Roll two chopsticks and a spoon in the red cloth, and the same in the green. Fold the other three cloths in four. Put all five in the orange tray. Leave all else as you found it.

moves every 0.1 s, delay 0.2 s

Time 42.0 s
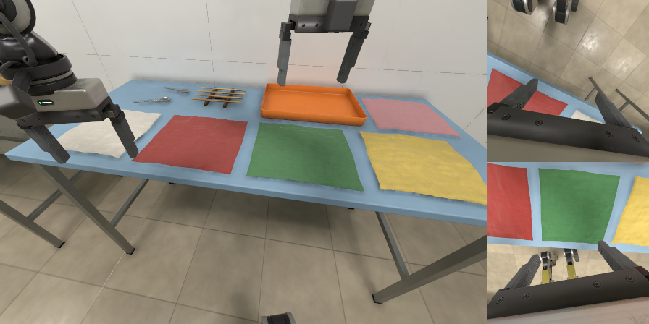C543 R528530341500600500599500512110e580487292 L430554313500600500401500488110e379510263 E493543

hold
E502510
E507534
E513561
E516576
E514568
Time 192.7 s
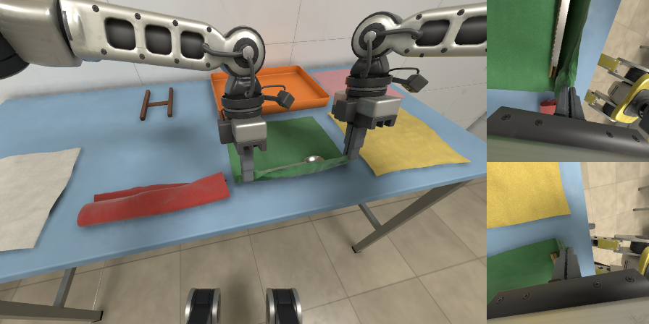C549 R553571319508593465520464409002e597504286 L497573306507594466520465409002e426508303 E500549

R498501510490500498500 L498500509491500498500
R498502510491500498500 L498501508491500498500
R498504510492500498500 L499503507491500498500
R498505509492500498500 L499504507492500498500
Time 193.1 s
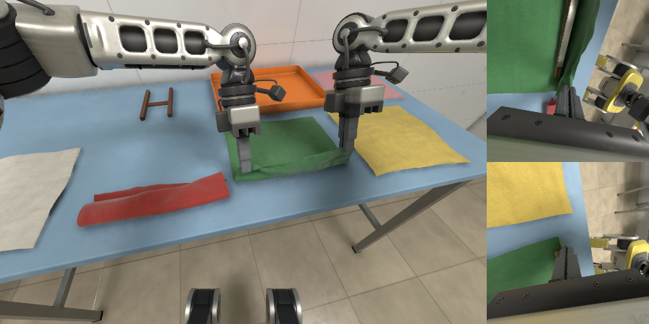C549 R552571323511585449518448416002e586508295 L496572310510586450518449416002e427515305 E500549

R498506509492500498500 L498504507493500498500
R499506508493500498500 L498504507493500499500
R499507507494500498500 L499505507494500499500
R499508506495500499500 L499505506495500499500
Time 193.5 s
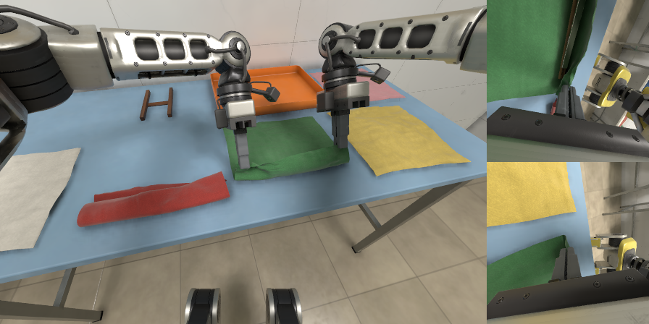C549 R551573328514578439516438423002e577513300 L496574313513579440517439423002e430520306 E500549

R498507505497499499500 L499504504496500499500
R499504503498499499500 L499503503
R500502501 L500502501499500500500
hold
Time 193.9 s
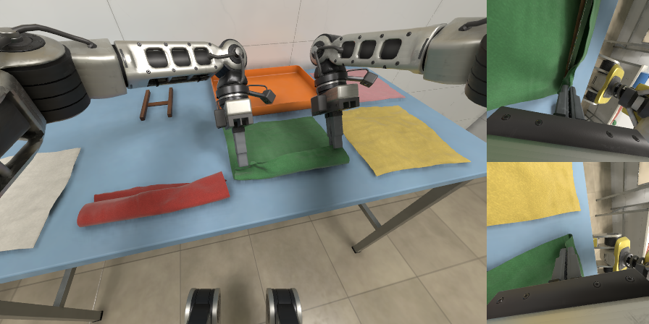C549 R551576330515574435515433427002e572516302 L495576315514575435516434427002e432523306 E500549

hold
hold
R500501501 L500501501
R499501503501500501500 L499501502501500500500
R499502504502500501500 L499502503
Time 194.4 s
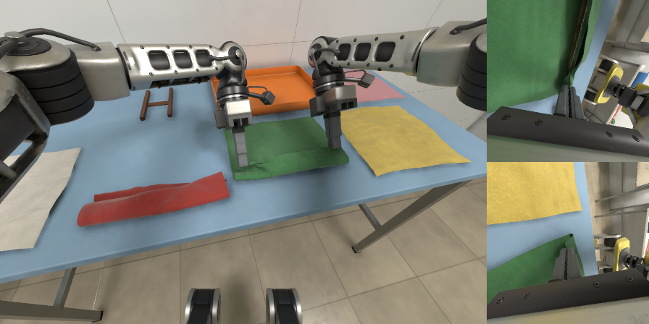C549 R551576330516574434515432428002e571517303 L495576316514574434516433428002e433524306 E500549

R499502504 L499502504502500501500
R499503504502500500500 L499503504
R499503504503500500500 L499502504502500500500
R499502503 L499502503
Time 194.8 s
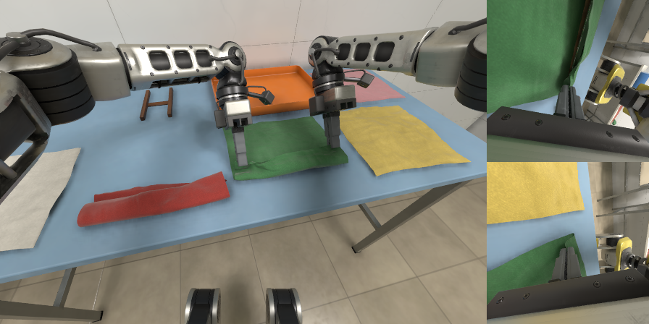C549 R550577331515575436516434427002e571517303 L495577317513575435516434427002e433524306 E500549

R500501502501500501500
L500501501
hold
hold
